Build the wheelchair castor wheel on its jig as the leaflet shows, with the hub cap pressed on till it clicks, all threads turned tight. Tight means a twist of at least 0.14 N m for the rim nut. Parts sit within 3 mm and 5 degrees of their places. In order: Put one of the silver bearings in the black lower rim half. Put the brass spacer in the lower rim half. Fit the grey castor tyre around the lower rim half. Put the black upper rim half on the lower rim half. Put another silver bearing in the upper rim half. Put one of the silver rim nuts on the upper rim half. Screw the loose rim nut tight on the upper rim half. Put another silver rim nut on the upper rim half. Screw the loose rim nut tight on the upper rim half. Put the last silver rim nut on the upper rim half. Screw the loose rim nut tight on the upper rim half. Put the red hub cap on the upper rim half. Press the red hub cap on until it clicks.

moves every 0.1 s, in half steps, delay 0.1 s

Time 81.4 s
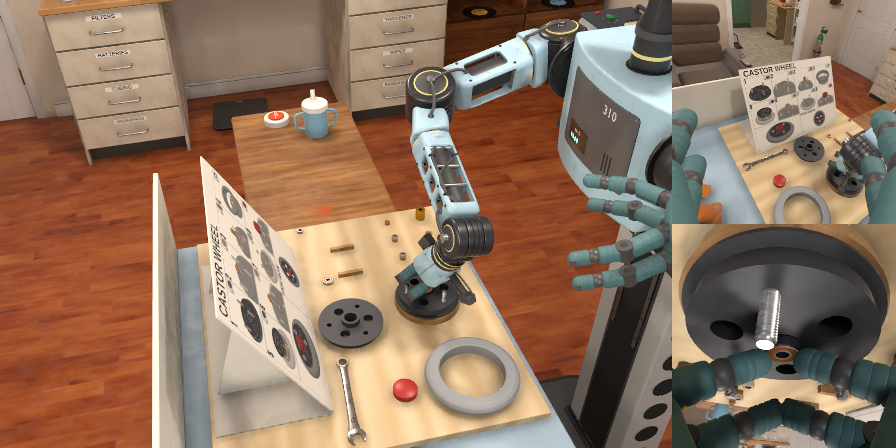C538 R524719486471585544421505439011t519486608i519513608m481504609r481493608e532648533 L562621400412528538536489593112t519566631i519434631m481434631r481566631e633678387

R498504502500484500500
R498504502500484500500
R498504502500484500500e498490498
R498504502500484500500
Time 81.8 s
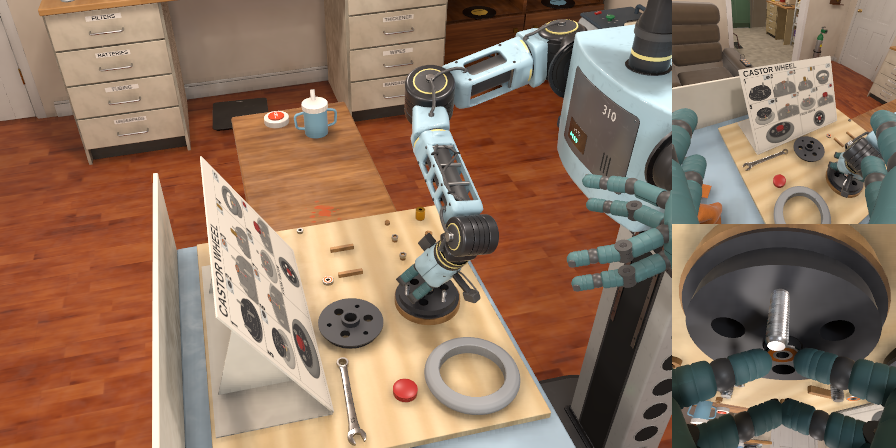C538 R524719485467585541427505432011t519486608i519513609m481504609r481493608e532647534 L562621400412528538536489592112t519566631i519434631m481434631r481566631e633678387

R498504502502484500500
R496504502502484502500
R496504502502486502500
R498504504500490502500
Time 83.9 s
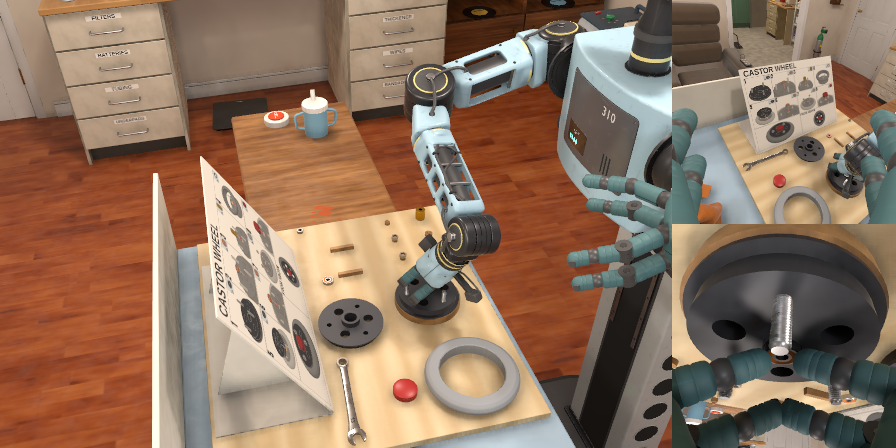C538 R524719485467585541427505431011t519486609i519513608m481504609r481493608e532646533 L562621400412528538536489593112t519566631i519434631m481434631r481566631e633678386

R502506504502504502500
R502506504502508502500
R502506504502512502500
R502506506502514500500
R502508506500514500500
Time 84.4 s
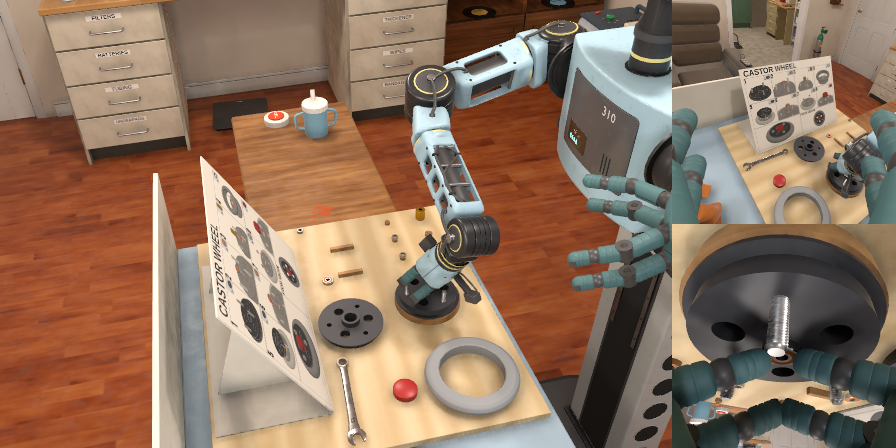C538 R525719485468585543424505435011t519485609i519513607m481504609r481493608e532647533 L562621400412528538536489593112t519566631i519434631m481434631r481566631e633678386

R502508506500514500500
R502508506500514502500
R502508506502514502500
R502508506502514500500
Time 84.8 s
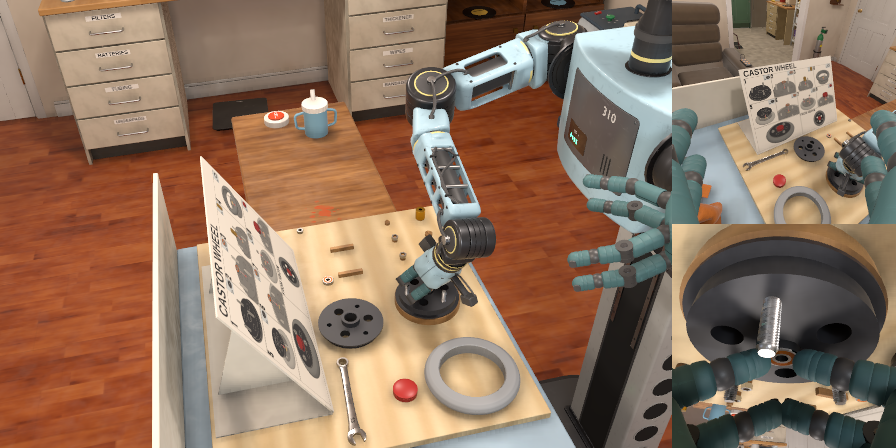C538 R525719485472585545420505440011t519485609i519513607m481504609r481493608e532648533 L562621400412528538536489593112t519566631i519434631m481434631r481566631e633678386

R502508506502512500500
hold
Rt500508496i500492497
hold
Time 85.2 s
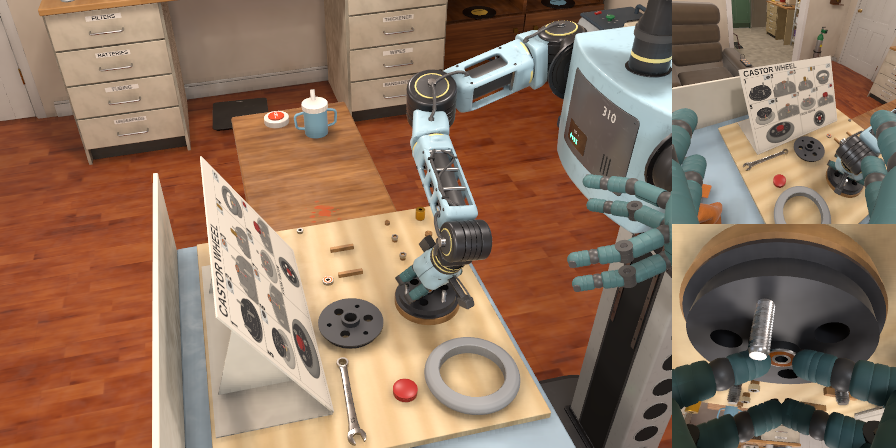C538 R525719485475585547416505446011t519485609i519512606m481504609r481493608e533649532 L562621400412528538536489593112t519566631i519434631m481434631r481566631e633678386

hold
R500506506t500504498i500496499m500495497r500505497
R500504506t500500499i500500499m500500501r500500501
R500502506t500497500i500502500m500502500r500498500
R500498504500502502500t500495500i500504500m500504499r500496499
R500492504t500492501i500507501m500512499r500490499
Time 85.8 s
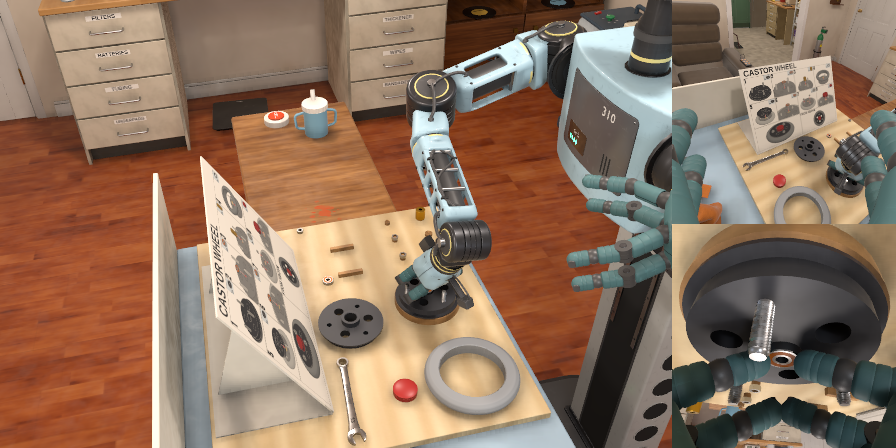C538 R525720485475585547416505446013t519484608i519514606m481506610r481491609e532649532 L562621400412528538536489593112t519566631i519434631m481434631r481566631e633678386

R502484502i500507502m500513500
R502468502500502500500t500500501i500502502m500510500r500493500e496468496
R504458500496504500500t500503500e494456502
R504458498484516497500i500499501e489460519
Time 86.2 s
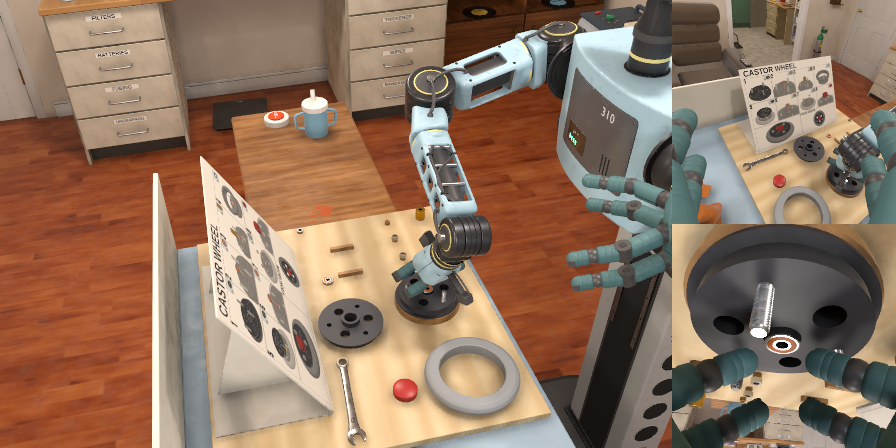C538 R525715485475585547415505447023t519480609i519519608m481518609r481482609e532645532 L562621400412528538536489593112t519566631i519434631m481434631r481566631e633678386

R504468498472528494500e485476541
R506474498463536491500
R506480496459540489500
R508482497457540489500
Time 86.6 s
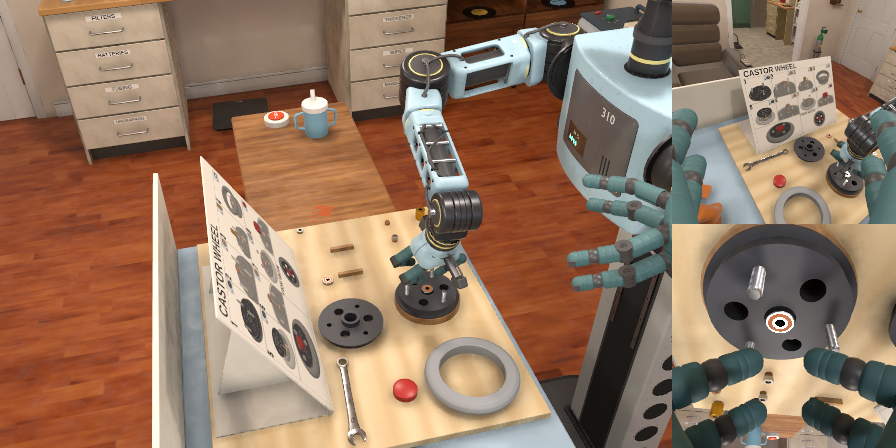C538 R526711484485592535408500461021t519481609i519519609m481519609r481481609e530641538 L562621400412528538536489592112t519566631i519434631m481434631r481566631e633678386

R508482495459540489500
R508480495459538491500
R508482497463536491500e498522564
R506486498468528494500
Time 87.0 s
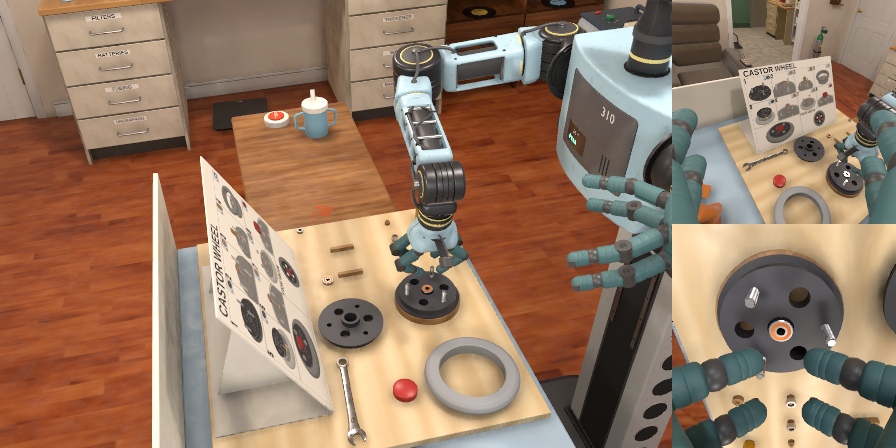C538 R527708482496599513401498484021t519481609i519519609m481519609r481481609e528643550 L562621400412528538536489592112t519566631i519434631m481434631r481566631e633678386

R504490500478522494500
R502494500486512497500
R502498500494506498500
hold
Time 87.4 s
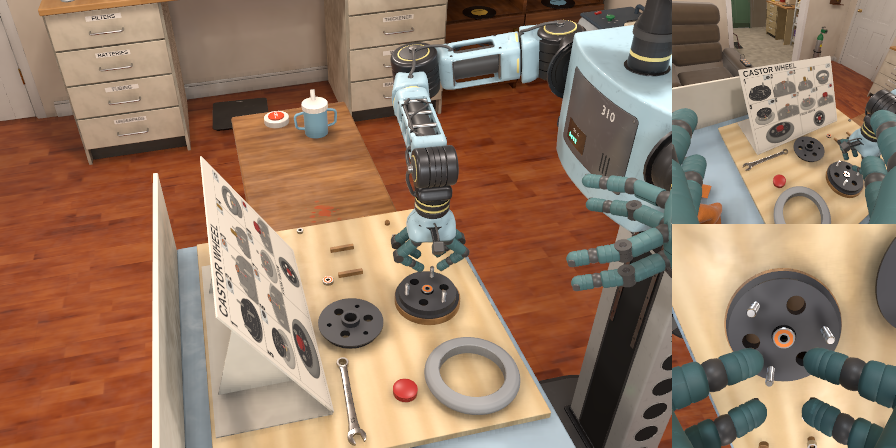C538 R528706482500600501400500496021t519481609i519519609m481519609r481481609e528646557 L562621400412528538536489593112t519566631i519434631m481434631r481566631e633678386

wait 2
Ri500500501r500500501
Rt500507507i500499508m500501508r500501508
Rt500520514i500497520m500496521r500503520
Rt500533514i500494527m500493527r500506527
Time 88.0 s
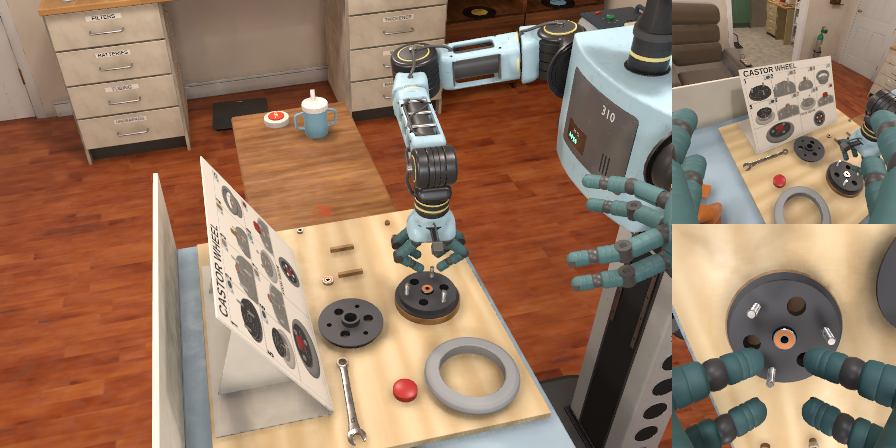C538 R528706482500600501400500496020t519482611i519519611m481519611r481481611e528646558 L562621400412528538536489593112t519566631i519434631m481434631r481566631e633678386

Rt500541504i500492522m500491521r500508522
Rt500538493
hold
Rt500515490i500492500m500496500r500503500
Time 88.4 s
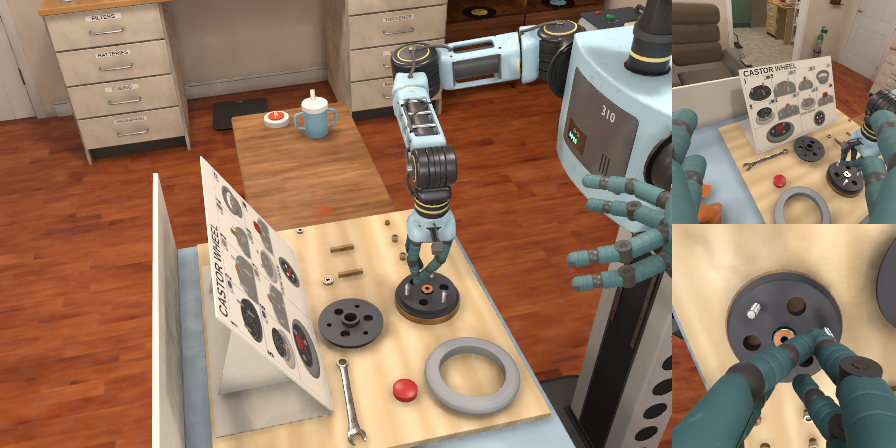C538 R528706482500600501400500496000t519516630i519526641m481513639r481486639e528646558 L562621400412528538536489593112t519566631i519434631m481434631r481566631e633678386

Rt498508493i500483497m500498499r500503497
Rt492497499i500481490m500499491r500502490
Rt487485503i500480476m500502477r500499476
Rt487483502i500486468m500502472r500499471
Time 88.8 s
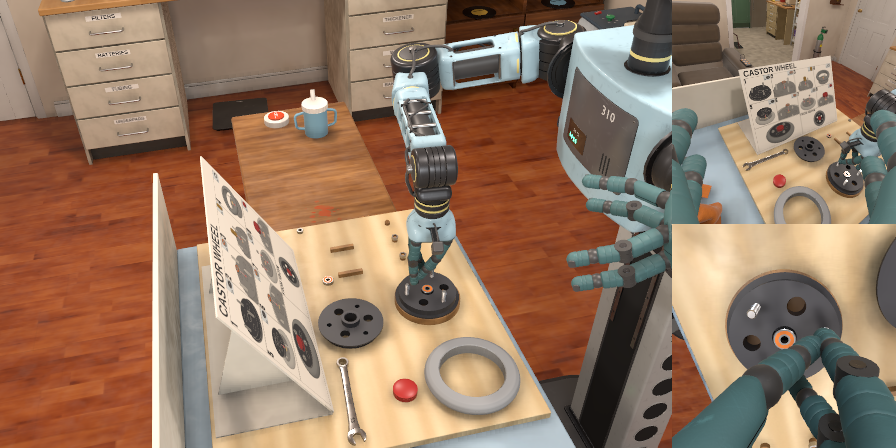C538 R528706482500600501400500496000t516517629i519527640m481509637r481491637e528646558 L562621400412528538536489593112t519566631i519434631m481434631r481566631e633678386

Rt492487501i500493473m500501475r500495475
Rt495492500i500497484m500504486
Rt497498499i500503495
Ri500501497m500503497
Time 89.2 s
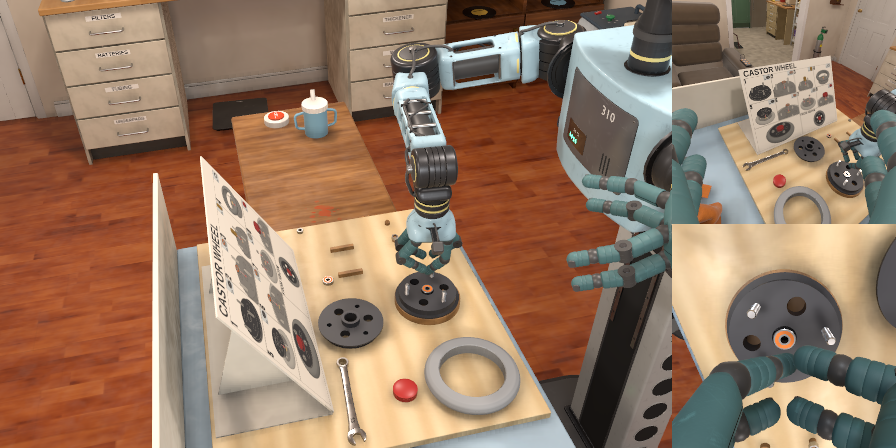C538 R528706482500600501400500496000t503501631i519513610m481510609r481489608e528646558 L562621400412528538536489593112t519566631i519434631m481434631r481566631e633678386

R502502502t499501500i500500497
R502524502t499501500i500499497
R504544502t499501500
R504552502t499500501i500499499
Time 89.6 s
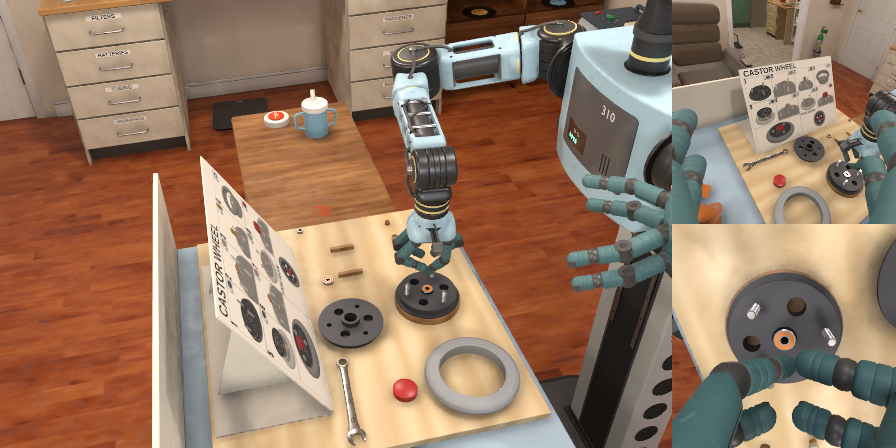C538 R528707482500600501400500496000t502501631i519514607m481513606r481487605e528646558 L562621400412528538536489593112t519566631i519434631m481434631r481566631e633678386

R504546502498500502500
R502534502
R502522502
R502514502
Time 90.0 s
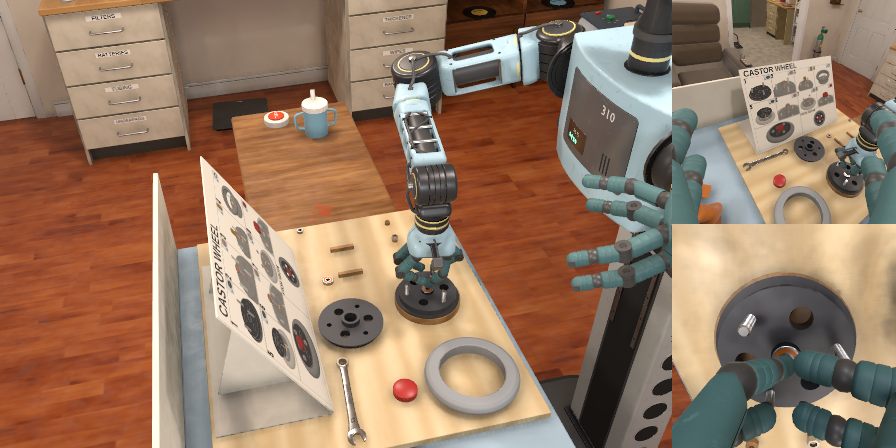C538 R528716482500600500400500496000t501502632i519513606m481513606r481487605e529651557 L562621400412528538536489593112t519566631i519434631m481434631r481566631e633678386

R502514502t500498501
R500518502t500496501
R498522502t500495502
R498522502t500494503
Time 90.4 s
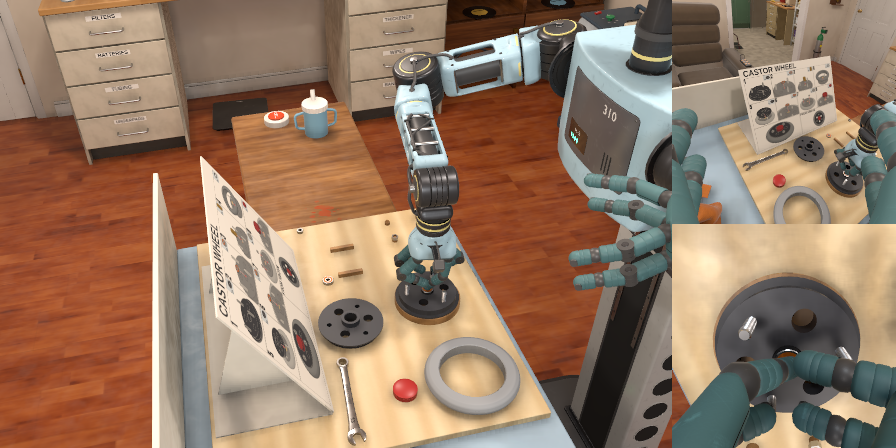C538 R529717482499600500400499496000t501504630i519513606m481513606r481487605e529651557 L563620400412527538536489593112t519566631i519434631m481434631r481566631e633678387

Rt500494503
R498516502t500492503
Rt500492503
Rt500492503
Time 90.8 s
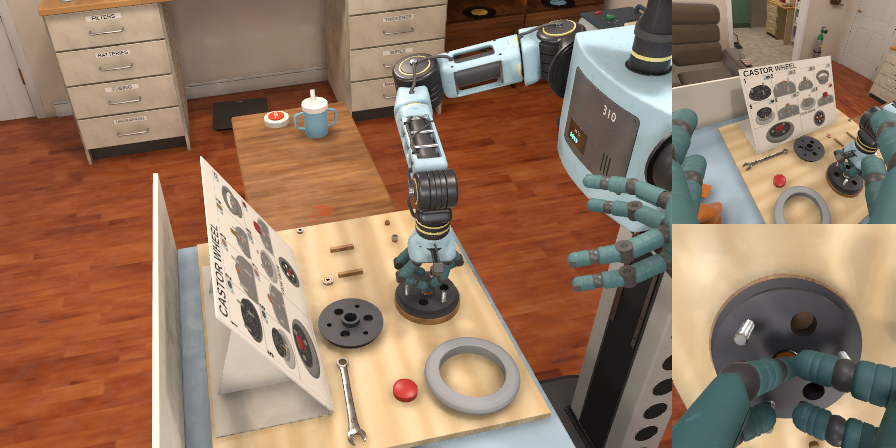C538 R528718481499600500400499496000t501503631i519513606m481513606r481487605e529652557 L562621400412528538536489593112t519566631i519434631m481434631r481566631e633678386

Rt500492503
Rt500491503
hold
R502512502t500491504
R502516502
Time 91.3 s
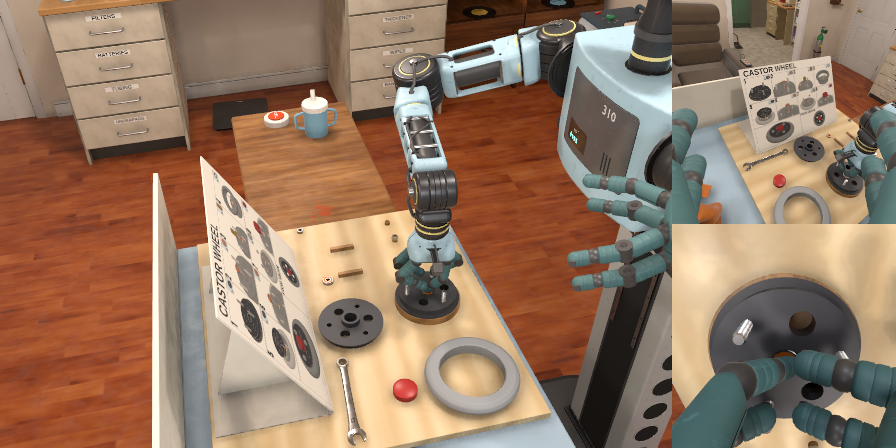C538 R528718482499600500400499496000t501502631i519513606m481513606r481487605e529652557 L562621400412528538536489593112t519566631i519434631m481434631r481566631e633678386

R502520502t500490504
R502524504
R502524504500500498500
R500524504t500488504
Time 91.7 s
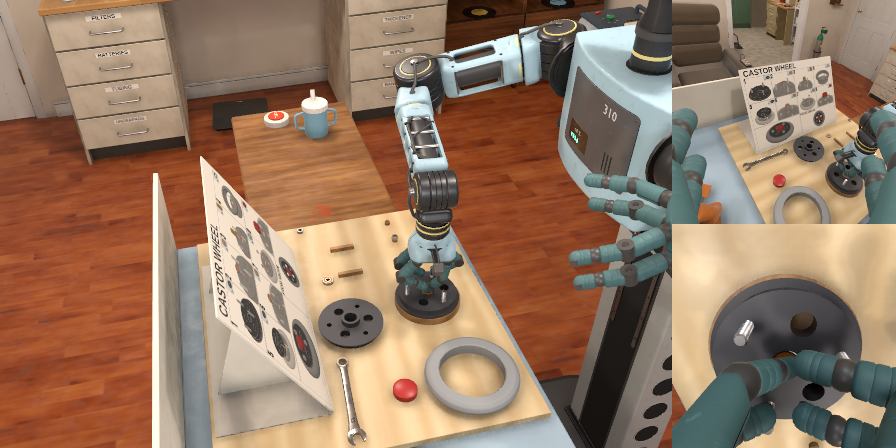C538 R529718481499600500400499496000t501504631i519513606m481513606r481487605e529652557 L563620400412527538536489593112t519566631i519434631m481434631r481566631e633678387

hold
Rt500486505
hold
Rt500485505
Rt501485505
Rt501484505
Rt501483505
hold
R502526502t500483506
R504528502t500483506
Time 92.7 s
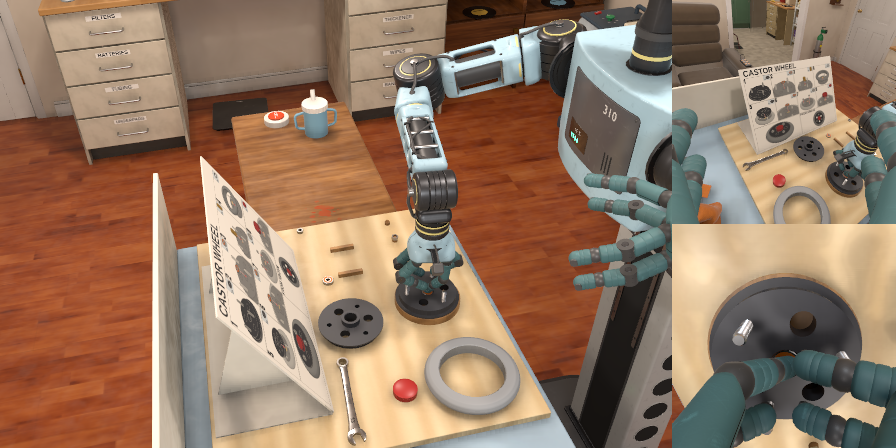C538 R528718482499600500400499496000t502502631i519513606m481513606r481487605e529652557 L562620400412527538536489593112t519566631i519434631m481434631r481566631e633678386

R504530504
R504532504
hold
Rt501481506
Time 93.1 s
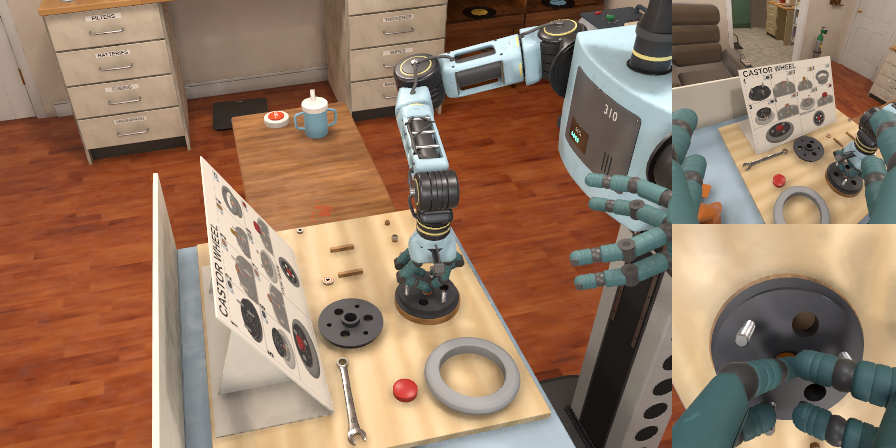C538 R529718482499600500400499496000t501504630i519513606m481513606r481487605e529652557 L563620400412527538536489593112t519566631i519434631m481434631r481566631e633678387

Rt501480507
hold
Rt500477507
hold
Rt501476507
hold
R500518504t501475508
R500498504t500474508
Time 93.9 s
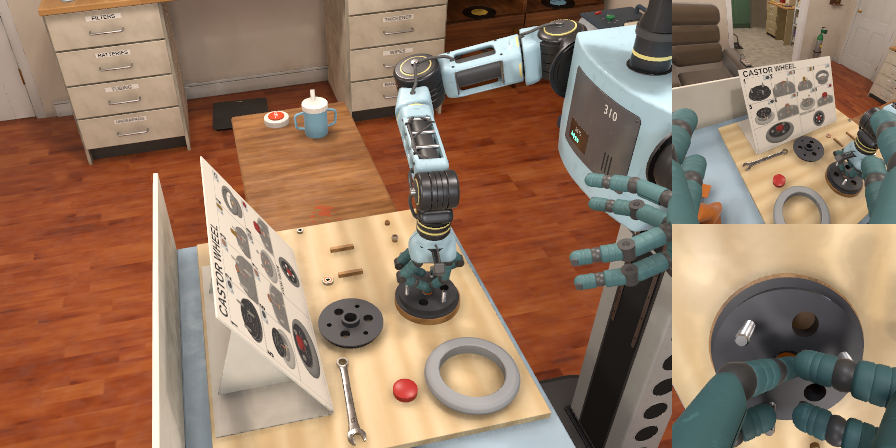C538 R529718482499600500400499496000t501504630i519513606m481513606r481487605e529652557 L563620400412527538536489593112t519566631i519434631m481434631r481566631e633678386

R502474504t501475507e496482502
R506448504
R510432503
R508434503t500505499
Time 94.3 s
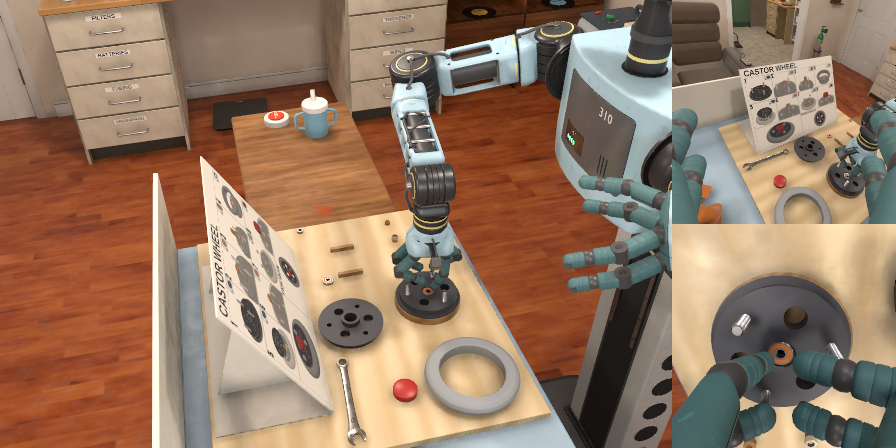C538 R528713482500600500400500496015t502482637i519513606m481513606r481487605e528650558 L561621400412528538536489592112t519566631i519434631m481434631r481566631e633678386

R502454502t499517496
Rt499516496
Rt499511496
Rt500506498
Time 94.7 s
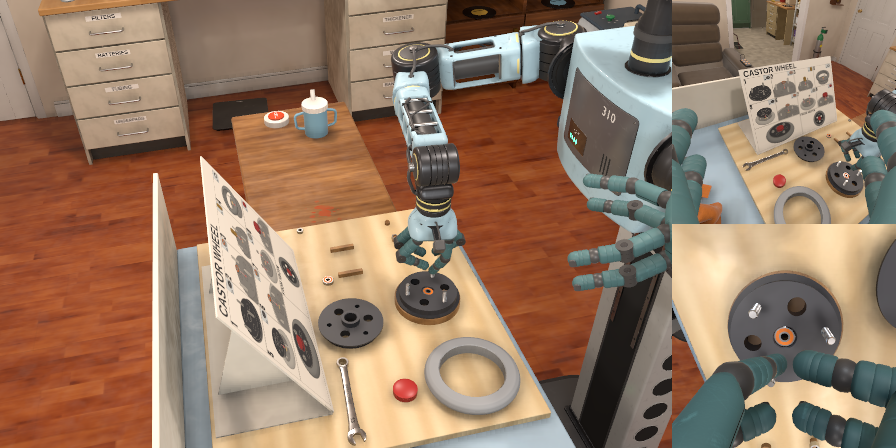C538 R528706482500600500400500496001t501496634i519513606m481513606r481487605e528646558 L562620400412528538536489593112t519566631i519434631m481434631r481566631e633678386

hold
hold
R500526502
R498550502
